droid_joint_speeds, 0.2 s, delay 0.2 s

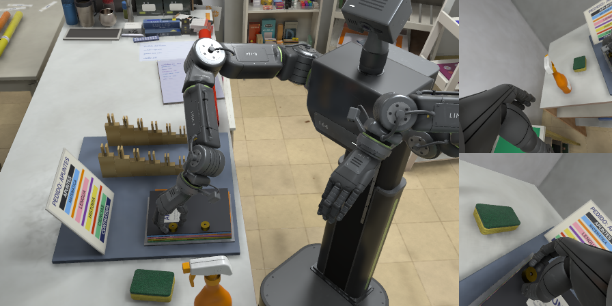R joints 108 23 -123 89 68 -64 95, 620 -117 62, 0 0 -100, 94 -34 0, 27, tips 12 19 105, 20 59 106, 5 59 105, -9 34 55, -18 33 50. L joints -10 130 38 121 105 -64 55, 444 223 306, 0 0 -100, -100 0 0, 81, tips 13 10 103, 18 -89 104, 3 -90 105, -11 -90 102, -24 -88 86. Torso joints 804. Base. Camera 1038 564 990, -50 -56 -66, -75 66 1

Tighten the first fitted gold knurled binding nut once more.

[-0.17, 0.30, 0.18, -0.29, 1.29, 0.83, -2.90, 0.67, 0.000, 0.000, 0.000, 0.000, 0.000, 0.000, 0.000, 0.000, 0.000, 0.000, 0.000, 0.000, 0.000, 0.000, 0.000, 0.00, 0.00, 0.00, -0.01, 0.00, 0.00, -0.01, 0.00, 0.000, 0.000, 0.000, 0.000, 0.000, 0.000, 0.000, 0.000, 0.000, 0.000, 0.000, 0.000, 0.000, 0.000, 0.000, -0.002, 0.000, 0.000, 0.00]
